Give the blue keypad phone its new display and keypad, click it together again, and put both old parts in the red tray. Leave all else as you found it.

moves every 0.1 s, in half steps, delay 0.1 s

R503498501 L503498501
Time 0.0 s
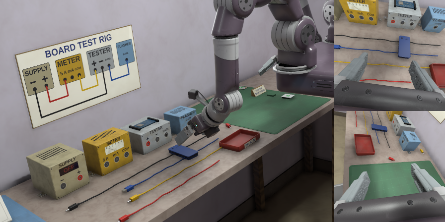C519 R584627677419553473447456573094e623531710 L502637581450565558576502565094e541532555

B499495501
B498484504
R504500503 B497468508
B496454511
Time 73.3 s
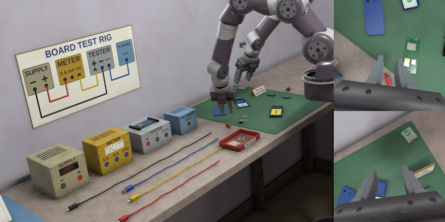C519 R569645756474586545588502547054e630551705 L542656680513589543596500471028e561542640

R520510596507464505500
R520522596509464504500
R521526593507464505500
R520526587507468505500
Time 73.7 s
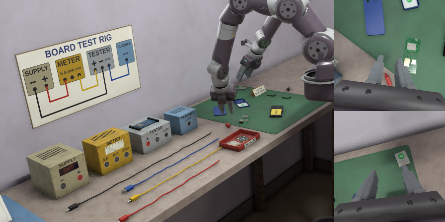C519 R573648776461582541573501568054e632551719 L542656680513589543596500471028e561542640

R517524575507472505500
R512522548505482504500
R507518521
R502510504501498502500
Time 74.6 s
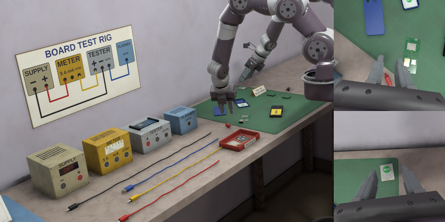C519 R576654790451580536560501580054e632555735 L542656680513589543596500471028e561542640

R500498496
hold
hold
hold
R499508494
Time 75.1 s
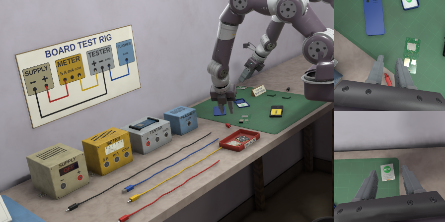C519 R576654790451580536560501580054e632555735 L542656680513589543596500471028e561542640

R497520490499500498500
R497532490
R497536490502502499500
R498532492502502499500
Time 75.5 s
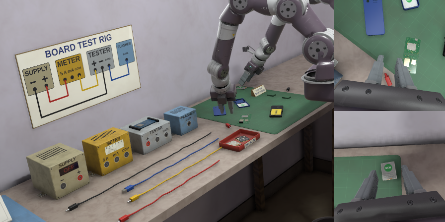C519 R575660789452580535560500580054e631558735 L542656680513589543596500471028e561542640

R500522496
R502512499
hold
R502500499500500500480
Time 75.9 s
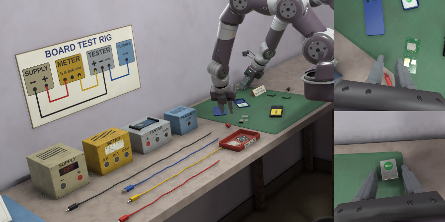C519 R575664788453580536560500580054e631564734 L542656680513589543596500471028e561542640

hold
hold
hold
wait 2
R501486497
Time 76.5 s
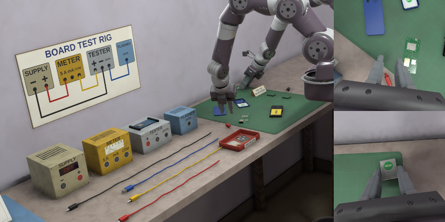C519 R575664788453580536560499580036e631564734 L542656680513589543596500471028e561542640

R500472496
R498452488500504500500
R496444475500512500500
R490454451500522500500
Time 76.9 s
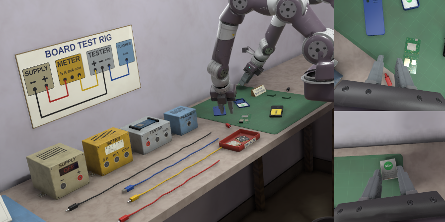C519 R574659787453580537561500579036e631559732 L542656680513589543596500471028e561542640

R483474430500530500500
R482490412500536500500
R484496407499538498500e514542411 Le496502502
R484500407499540498500e491520432 Le495500503
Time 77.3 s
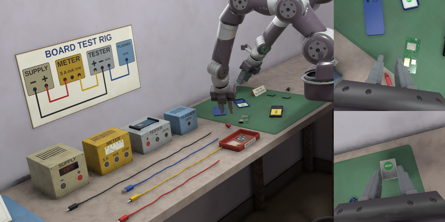C519 R570652772463580547578500563036e635561715 L542656680513589543596500471028e561542640

R482502407500540500500e469502446 Le499506498
R482502407502540499500e457494453
R482500407501540497500e450492457
R481500406499540498500e441492457 Le502502499
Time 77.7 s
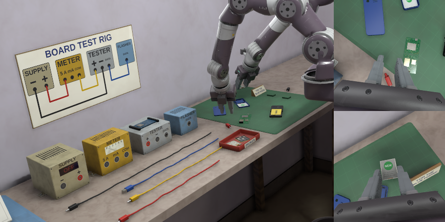C519 R566652752478580556593500537036e631563702 L542656680513589543596500471028e561542641

R484506411500538500500e446502459
R489520429500530500500
R493534454500520500500
R497538477
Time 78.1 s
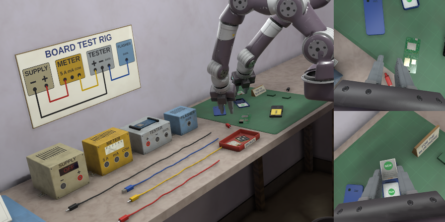C519 R563654737491580560599500516036e621564693 L542656680513589543596500471028e561542640

R501530493498502501500
R504516498
hold
R502500499500500500500
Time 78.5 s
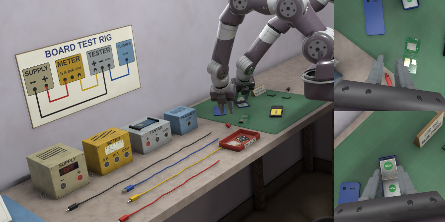C519 R562660734493580559599500511036e618569692 L542656680513589543596500471028e561542640

hold
hold
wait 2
R503498501
R504498503
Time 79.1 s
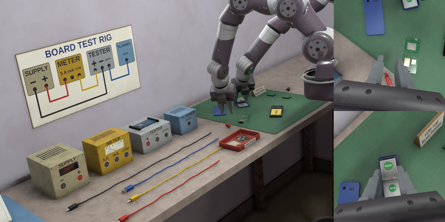C519 R562661734493580560599500511036e618569692 L542656680513589543596500471028e561542640

hold
hold
hold
R503500505
R502504508
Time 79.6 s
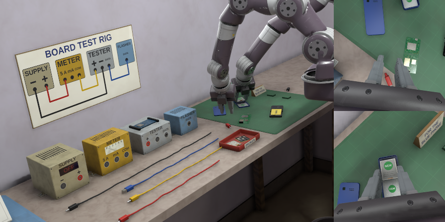C519 R562661734493580560599500511036e618569692 L542656680513589543596500471028e561542640

R502508508
R502508504
hold
R502500499500502500503
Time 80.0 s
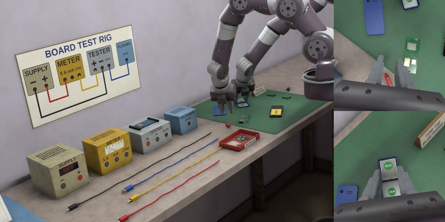C519 R562662735493580560599500511036e617570693 L542656680513589543596500471028e561542640

hold
R502500499500500500506
hold
hold
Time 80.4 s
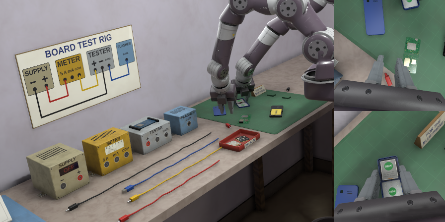C519 R562663735494580560599500511045e617571693 L542656680513589543596500471028e561542640

R503498501
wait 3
R502486499 L502488499
R503470501 L505478497
R506454499498494501500 L517476489
R509446500497488499500 L532484479
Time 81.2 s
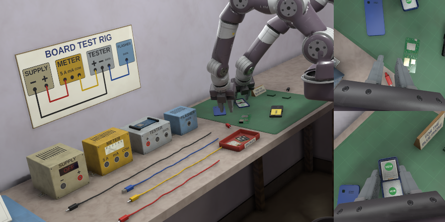C519 R562660735494580560599500511045e618569693 L542654680513589543596500471028e562540640

R514456501495478496500 L547500468
R522474502493470495500 L554516462
R525486500493464495500 L544520467
R525490500493462495500 L529514478
